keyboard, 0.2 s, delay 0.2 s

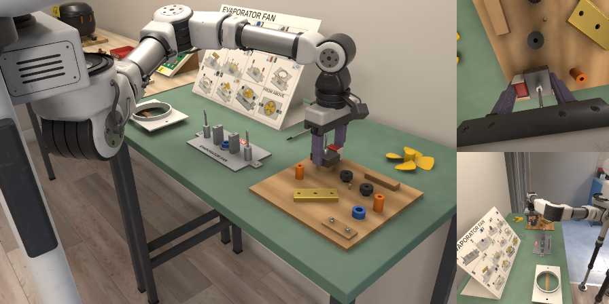R 193 452 790, 0 100 0, -79 0 -62, 59. Base. Camera 483, -3 48 88, 100 6 0

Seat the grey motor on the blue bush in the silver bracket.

> a30 r17 w17 x8
